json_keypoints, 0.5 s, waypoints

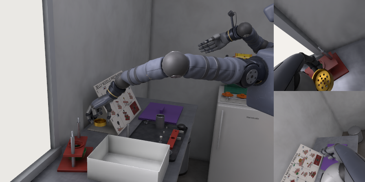R 458 109 504, 38 84 -38, 81 -50 -30, 96, tips 15 -12 123, 21 106 124, 4 106 125, -13 107 122, -28 104 102. L 418 706 183, -1 -1 -100, -44 -90 1, 52, tips 15 -12 124, 24 -78 125, 5 -79 125, -10 -42 56, -22 -42 51. Base. Camera -732 1150 711, 84 -46 -30, -47 -88 4
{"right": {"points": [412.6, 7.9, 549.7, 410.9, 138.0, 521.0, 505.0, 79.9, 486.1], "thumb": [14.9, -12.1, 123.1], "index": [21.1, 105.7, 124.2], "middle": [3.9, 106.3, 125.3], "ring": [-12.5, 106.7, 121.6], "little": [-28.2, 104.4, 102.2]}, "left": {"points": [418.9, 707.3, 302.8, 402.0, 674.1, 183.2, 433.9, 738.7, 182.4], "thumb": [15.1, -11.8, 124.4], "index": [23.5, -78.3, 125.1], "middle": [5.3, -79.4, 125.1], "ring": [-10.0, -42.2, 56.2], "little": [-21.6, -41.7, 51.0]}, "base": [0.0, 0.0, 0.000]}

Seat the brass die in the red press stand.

{"right": {"points": [412.7, 8.1, 549.6, 411.0, 138.2, 520.9, 505.1, 80.1, 486.0], "thumb": [14.9, -12.0, 123.1]}, "left": {"points": [426.7, 808.1, 259.9, 414.4, 781.2, 140.1, 438.1, 833.5, 139.7], "thumb": [16.1, -41.8, 118.4], "index": [22.0, -62.8, 122.3], "middle": [6.3, -64.5, 122.0], "ring": [-10.0, -42.8, 55.6], "little": [-21.1, -41.3, 51.2]}}
